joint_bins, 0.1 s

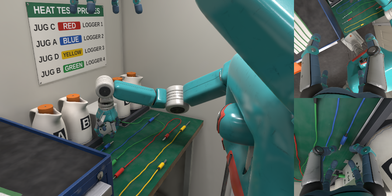R joints 46 33 -21 77 34 -109 61, 552 -350 68, 6 -18 -98, 76 -62 16, 44, tips 0 -29 123, 29 0 123, 0 29 123, -29 0 123. L joints 145 9 -114 23 -24 115 -45, 418 -37 543, 0 0 -100, 0 -100 0, 126, tips 0 73 123, 73 0 123, 0 -73 123, -73 0 123. Torso joints 414. Base. Camera 230 468 532, 18 -92 -34, -98 -19 0

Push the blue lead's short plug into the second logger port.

130 124 129 125 124 126 140 91 128 128 128 128 128 128 128 128 128 128 128 128 128 128 128 128 128 128 128 255 128 128 128 128 128 128 128 128 128 128 128 128 128 128 128 128
